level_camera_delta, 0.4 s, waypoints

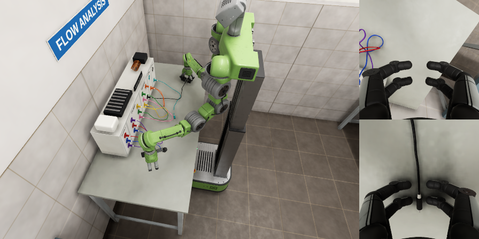R 73 1286 1511, 0 100 0, -89 0 46, 26, tips 18 -21 131, 18 21 130, -18 21 131, -18 -21 130. L -153 1091 552, 0 100 1, 23 0 -97, 26, tips 18 21 131, 18 -21 130, -18 -21 131, -18 21 131. Base. Camera 1284, 0 78 63, 100 0 0

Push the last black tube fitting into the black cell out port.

R500499500501499500492t500504500i500495500m500495500r500505500 L500500500500500500501t500499500i500500500m500501500r500500500 B500500500
